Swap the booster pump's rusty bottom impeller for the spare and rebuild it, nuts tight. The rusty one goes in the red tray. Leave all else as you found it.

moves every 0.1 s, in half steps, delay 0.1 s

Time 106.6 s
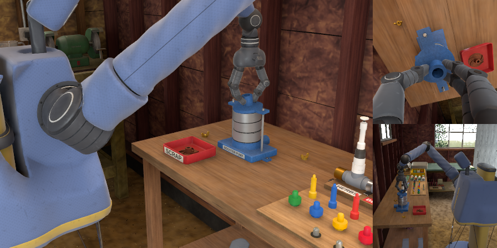C518 R554595608501600500402501478023t500478675i515524678m485524678e543486500

Rt500521492i500477491m500478492
Rt500522491m500477492
R500508500i500476491
R500510500t500511496i500488496m500488496
R498506499t500499500i500499500m500499500
R497500501t500498500i500501500m500501500
R497498501t500497500i500502500m500502500
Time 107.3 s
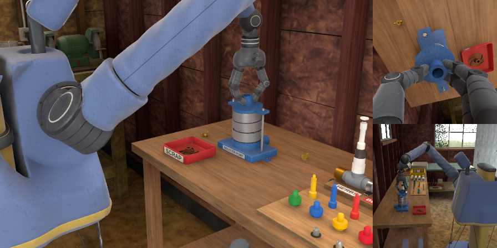C518 R554595608500600501402501478024t500478675i515525678m485524678e543486500

Rt500497500i500503500m500503500
R498494499t500491501i500507500m500508500
R498482499t500483501i500517499m500518499
R496462500t500481501i500519499m500520499
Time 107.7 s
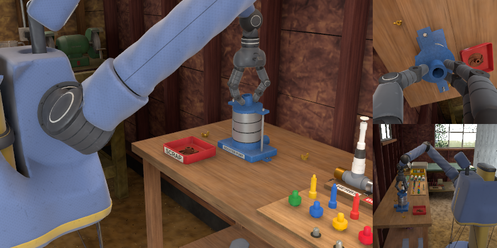C518 R554595608500600500402500478033t500473675i515529679m485529678e543486500

R501448503t500486501i500513500m500513500e480476502
R514442508t500492501i500505500m500505500
R532454516
R554474526
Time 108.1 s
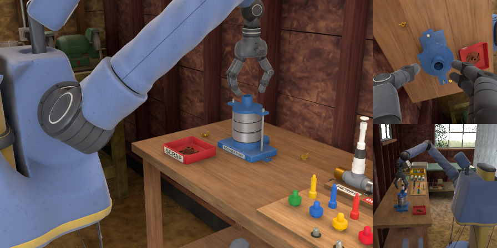C518 R555585609500600500402500478069t500455676i515546678m485546678e539481500

R567496531497500501500
R570510530496498505500e506514561
R568522529495494511500e509522571
R564534530493492517500e514532584
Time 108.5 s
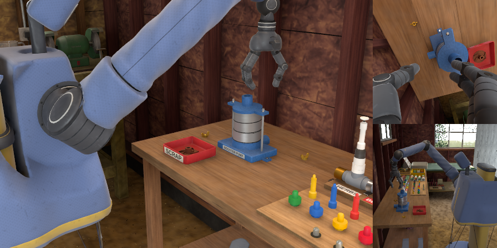C518 R571584615496600498403496477070t500453677i515546678m485546678e539483514

R558546527492490518500e515540596
R549556523491490520500e515548598
R539566517493492521500e514554595
R527572514493492521500
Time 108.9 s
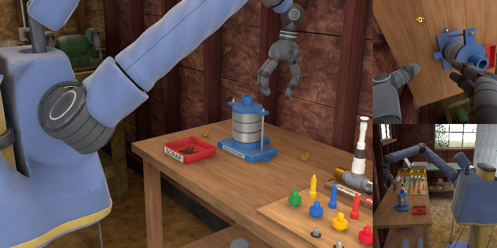C518 R582594620482598492406481471070t500453677i515546678m485546678e541490530

R510574507494490519500e505552585
R496576500494490519500e501544572
R483570493494492519500
R476558490496494515500
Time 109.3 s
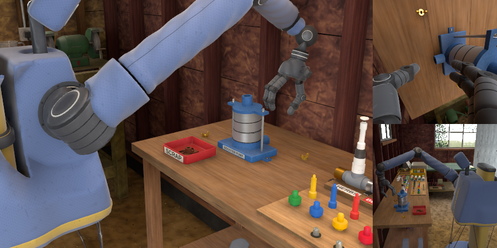C518 R585612621465593485414462466070t500453677i515546678m485546678e542502549

R474544489498496510500
R476524490
R481510494
R490502498
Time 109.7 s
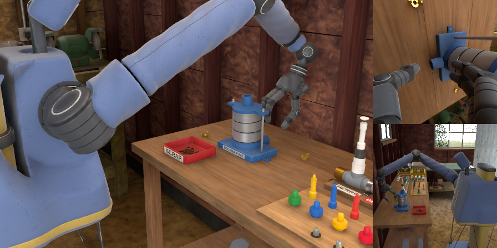C518 R581621619460590483417456465070t500453677i515546678m485546678e545505548

hold
hold
hold
R500502500
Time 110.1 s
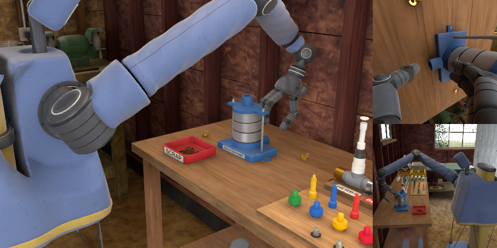C518 R580621619460590483417456465070t500453677i515546678m485546678e545505547

R502508501
R501518503
R499522502
R496520500
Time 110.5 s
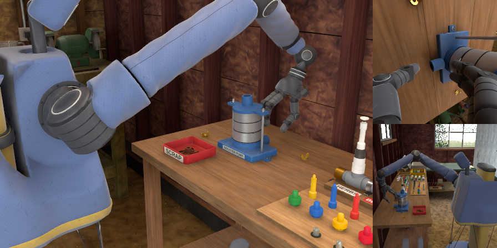C518 R580624619460590483417456465070t500453677i515546678m485546678e546507548

R494516499
R492510499
R491502496
R491498496
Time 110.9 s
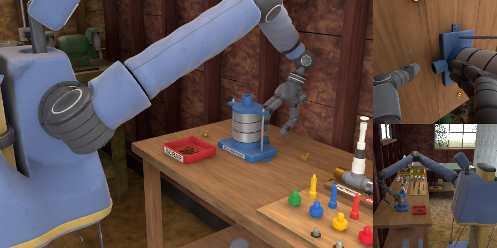C518 R580628619460590483417456465070t500453677i515546678m485546678e549509546

R490496498
R490498498
R492498499
hold
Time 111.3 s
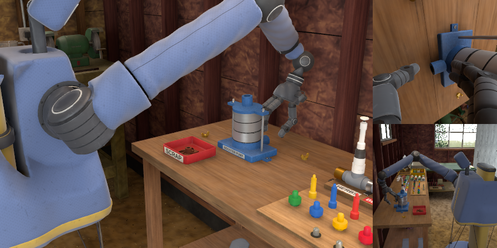C518 R578628619460590483417456465069t500453677i515545678m485544678e549509545

hold
Rm500502501
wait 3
Rm500502500
hold
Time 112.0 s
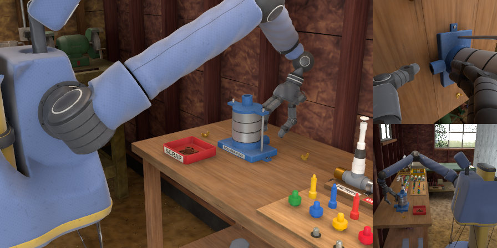C518 R578628618459590483417456465069t500453677i515545678m485545678e549509545

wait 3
Rm500503500
hold
Ri500501500
hold
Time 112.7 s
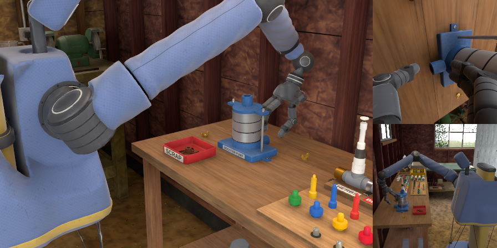C518 R578628618459590483417456465069t500453677i515545678m485545678e549509545

R494498499
R492498499
R490500498
R488500497
R488502497m500505500
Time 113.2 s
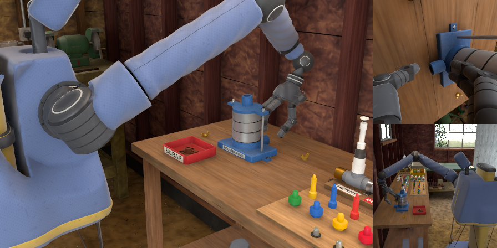C518 R578628618459589483418455465067t500453677i515543678m485543678e549509545

R488504497i500504500
R488504497m500507500
Rm500508500
Ri500506501m500509500
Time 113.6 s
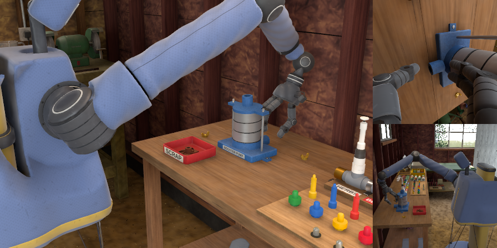C518 R578628618458589482418454465066t500453677i515542678m485542678e549509545

Ri500507501
Rm500510500
Ri500508500m500511500
hold
Ri500508500m500512500
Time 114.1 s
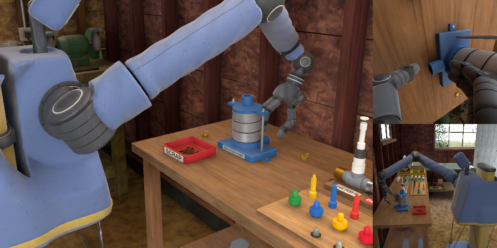C518 R578628618458589482418454465067t500453677i515543678m485542678e549509546

Ri500509500m500512500
Rm500513500
Ri500509500m500513500
Ri500510500m500514500
hold
Ri500510500m500514500
Rm500515500
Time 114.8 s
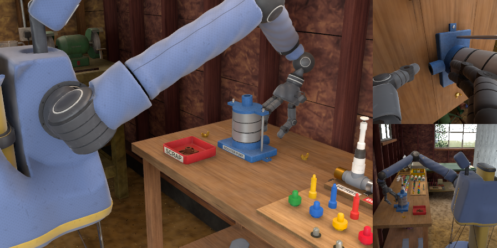C518 R578628618458589482418454465068t500453677i515544678m485543678e549509546

Ri500511500
hold
Rm500515500
hold
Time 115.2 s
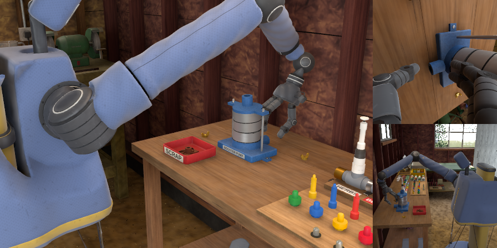C518 R578628618458589482418454465068t500453677i515544678m485544678e549509546

Rm500515500
Ri500511500
R486500496m500515499
R485500496
R483500495m500516499
R483500495
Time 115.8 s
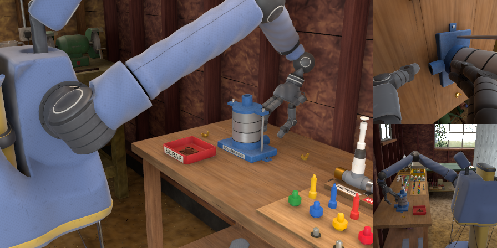C518 R578628618458589482418454465068t500453677i515544678m485544678e549509545

R481502494i500512501
R481504494m500518500
R481506494i500513500
R481510494i500514500m500519500
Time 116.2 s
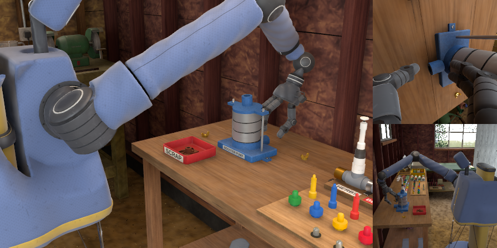C518 R577628618457589482418454466067t500453677i515544679m485543678e549509546

R483512495
Rm500520500
Ri500514500
R482510492m500519499
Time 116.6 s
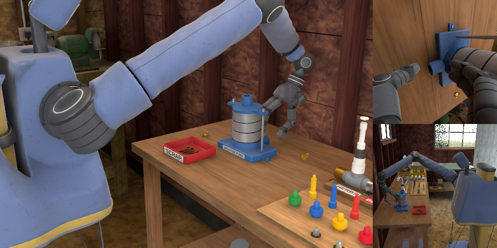C518 R577628618456588482419453465069t500453677i515545678m485544679e549510547

Rm500519499
R483508493t500495500i500519499m500524498
R492502499t500487500i500529498m500534496
R503496503t500479500i500540495m500546493
R516486509t500479500i500545493m500550491
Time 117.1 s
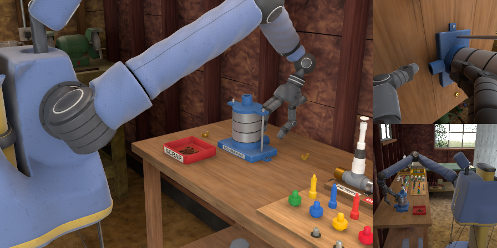C518 R578629619456588482419453465078t500449677i515549679m485549679e548510547

R523472512i500541491m500546489
R521446511506502487500i500535491m500540488
R520406509508502482500
R518376503508504482500
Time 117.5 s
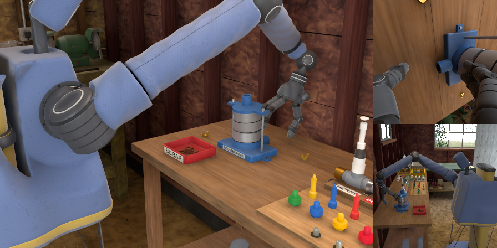C518 R584627621464592484415461465126t500428677i515576678m485577677e548509545

R508398508507504479500i500503499m500513495
R502400505508504475500i500498501m500509497
R492394499509504473500i500494502m500504499
R472396490511506474500i500488503m500499500
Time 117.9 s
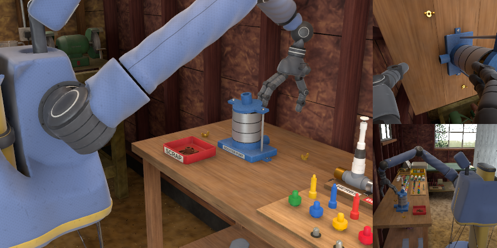C518 R588604623482598492409480464140t500428677i515590673m485591673e543494534

R455410483511504474500i500485504m500482506e475446417
R438428473509504478500i500487503m500478506e473450416
R421446470507504483500i500491502m500481505
R415470465t500501500
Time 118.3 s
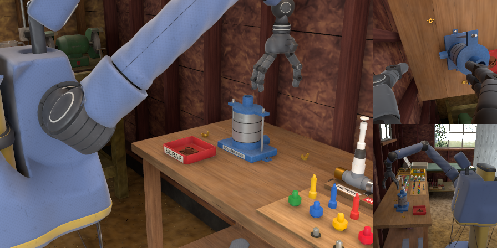C518 R577583618503600501406503467126t500427677i515574678m485578677e535479511

R411492464501500498500
R413514465t500500499e503498453
R418532467e507506464
R439552476t500499500
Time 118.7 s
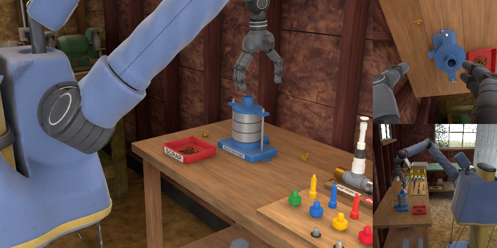C518 R559583610506600502406507468121t500428677i515571678m485572678e535477499

R461564485
R483560495
R496546500
R497530501
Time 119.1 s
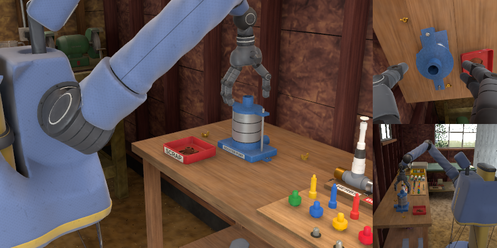C518 R552595607506600502406506468121t500427677i515571678m485572678e539482498

R497516501
R498506499
R498500499
hold
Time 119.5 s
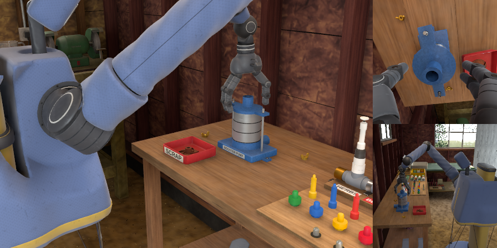C518 R552600607505600502406505468121t500427677i515571678m485572678e541485499

hold
R497474501t500505500i500495500m500495500e491488501
R497452501499500502500t500512500i500488500m500488500e481478498
R496434500i500488500m500488500
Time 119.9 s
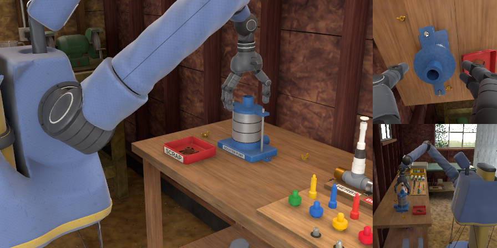C518 R553597608505600502406505468117t500430677i515569678m485569678e541484499

R495432502t500508500i500488500m500488500
R487446514t500504500i500488500m500488500
R474468530497502501500t500504500i500488500m500488500
R454494550t500506500i500488500m500488500e490494553
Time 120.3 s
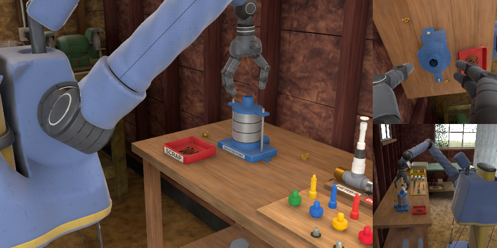C518 R551585609504600502405504468092t500440677i515554678m485554678e536478498

R440514568499502502500t500508500i500488500m500488500e496502566
R434530572499502502500t500509500i500488500m500488500e504512571
R434540572t500510500i500489500m500489500e510520574
R438550567502504501500t500511500i500495500m500495500e511526575
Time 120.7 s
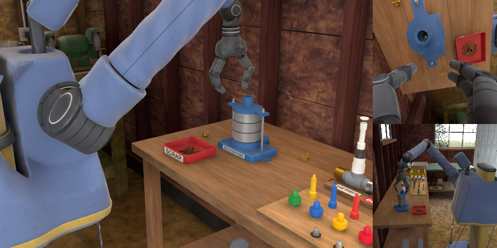C518 R539589624503600500405503469069t500449677i515540678m485540678e534478512

R441556566501504503500t500512500i500496500m500495500e512530573
R443564561t500503500i500499500m500499500
R447570558502502501500t500507499i500492499m500492499
R452576551502502501500t500504500i500499500m500499500
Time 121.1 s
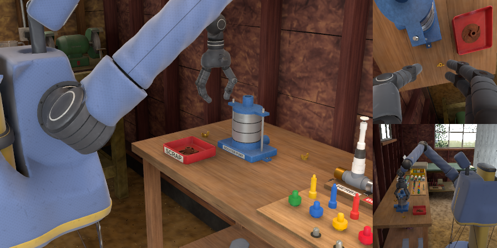C518 R525605639502600500404502472053t500459677i515534678m485534678e536485534

R459582545501502503500t500508499i500495499m500496499e515550565
R467588536501502503500t500515497i500491498m500491498e519552558
R476588526502502501500t500501500i500502500m500502500e523554549
R486574513502502501500m500504501e523548534
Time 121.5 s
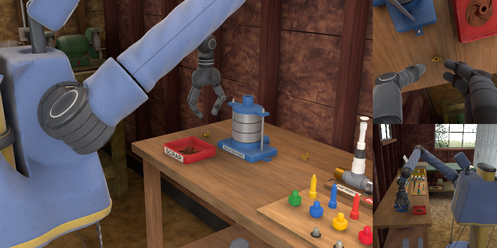C518 R518624647501600500404501473034t500471675i515527677m485528677e539496547

R491554505
R497526501502502501500
hold
R498496499500500500500
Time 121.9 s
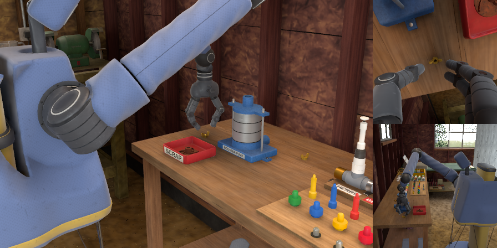C518 R517632648500600500403500474046t500465676i515533678m485534678e541501550

hold
R497500501
R498514499
R498528499
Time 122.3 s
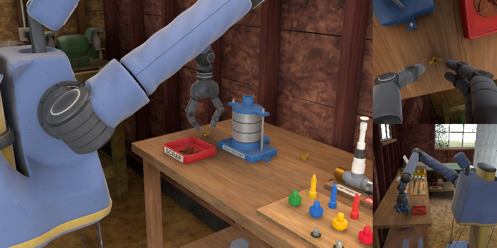C518 R517633648500600500403500474046t500465676i515534678m485534678e542501550

R498530499
R497522501
R497514501
R497510501
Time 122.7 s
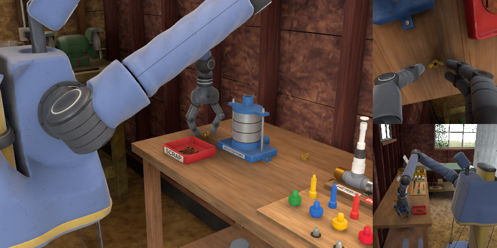C518 R517638648500600500403500474046t500465676i515534678m485534678e543505552

hold
R497500501
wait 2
Rt500508500i500492500m500492500
Rt500512500i500489500m500488500
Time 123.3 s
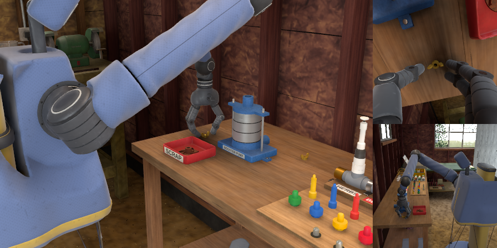C518 R517639648500600500403500474046t500465676i515534678m485534678e543506552

Rt500504500i500497500m500497500
Rt500503499i500497499m500497499
Rt500506498i500495499m500497499
Rt500510497i500492498m500493498
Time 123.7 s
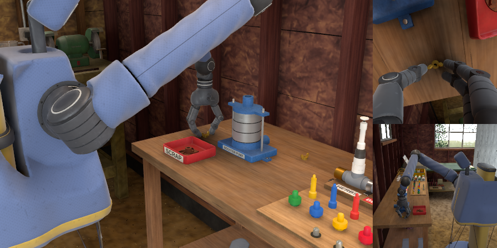C518 R517639648500600500403500474031t500473676i515528678m485526677e543506552

Ri500492498
Rt500509498i500490498m500494499
Ri500489497
Rt500508498
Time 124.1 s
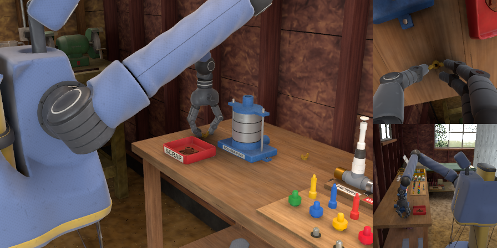C518 R517639648500600500403500474025t500476676i515528678m485519676e543506552

Rt500508498i500487497m500498500
R498492499
R498484499
R499464497e491480490
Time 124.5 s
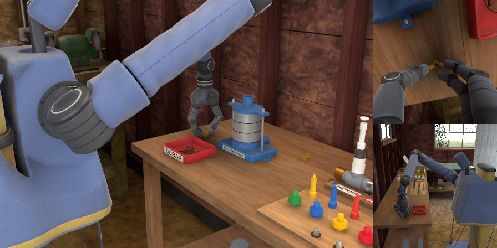C518 R518639648500600500403500474024t500476676i515528678m485517676e543505552

R502440494e485466478
R511418490e486458466
R521408481e487456455
R528404475e486454451
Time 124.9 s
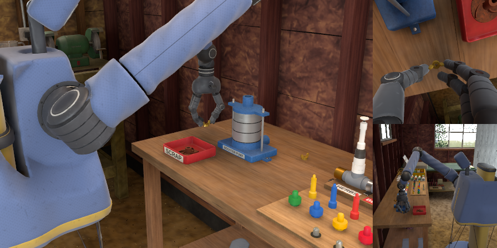C518 R520625646500600501403500474024t500476676i515528679m485517676e541498546

R531404470t500509497i500486496m500499499e485456448
R534406467e484456447
R537410464e484460447
R540412463e483462449
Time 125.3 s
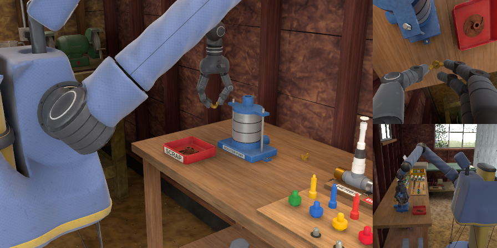C518 R528602638500600501403500474024t500476676i515528679m485516675e536485530

R543414460e483464449
R543422460e483468453
R543432460
R536456467
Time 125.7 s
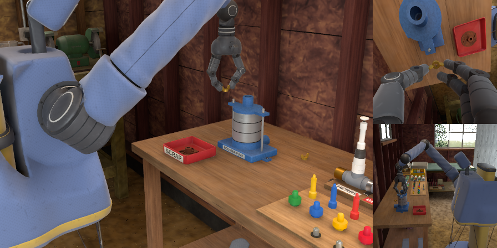C518 R538585629500600501403500474024t500476676i515528679m485516675e533478518

R523484477
R511502490
hold
hold
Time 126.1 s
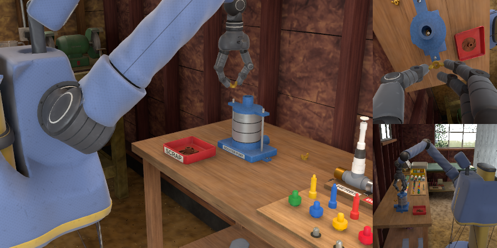C518 R542584626499600500403500474024t500476676i515528679m485516675e533478515

hold
hold
R500508500
R499518502
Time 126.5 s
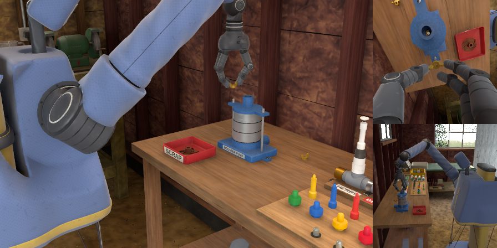C518 R542584626500600500403500474024t500476676i515528679m485516675e533477516

R499528502
R497534501
R498534499
R498528499e510512507
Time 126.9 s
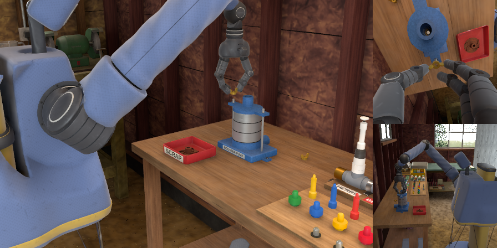C518 R543591626500600500403500474024t500476676i515528679m485516675e536480517

R497520501e507508505
R496512500e507510503
R496510500
R497508501
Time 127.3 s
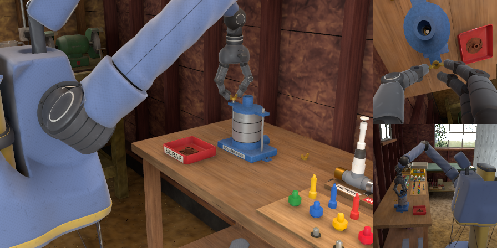C518 R542596626500600500403500474024t500476676i515528679m485516675e537482517

R497504501
hold
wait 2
R498498499t500506498i500489497
R499498497t500502499i500496499
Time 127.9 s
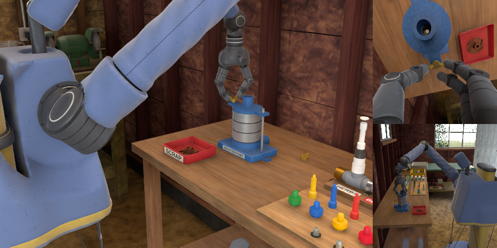C518 R543597626500600500403500474024t500476676i515528678m485516675e538483517

R499498497t500499500i500501500m500501500
R500498496t500498500i500502500m500502500
R499496487t500497500i500503500m500504500
R494494478t500496500i500504500m500505500
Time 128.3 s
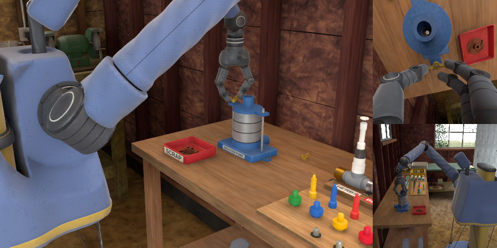C518 R543597624500600500403500474028t500473676i515530678m485517675e538483516

R485494470t500491500i500506500m500513502
R475498467t500493500i500503499m500513502
R467498471m500511502
R459498478m500506501
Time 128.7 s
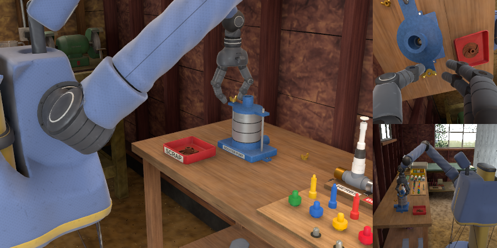C518 R539597618500600500403500474043t500465676i515534678m485529677e539483511

R451498492m500504501e495494496
R448498504
R457498523
R471498542
